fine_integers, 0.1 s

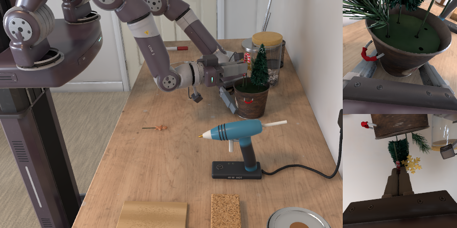R 623 -111 173, 94 35 -3, -35 94 1, 6. L 647 -66 21, 45 -77 -45, -86 -50 0, 89. Camera 559 -1079 614, -13 84 -52, 99 11 -8
62303,-11148,17339,-2751,15873,2837,641,64731,-6601,2098,19946,-11425,12337,8937

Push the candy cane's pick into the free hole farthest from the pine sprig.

62922,-11060,16994,-2756,15674,2806,29,64699,-6587,2091,19944,-11421,12309,8500
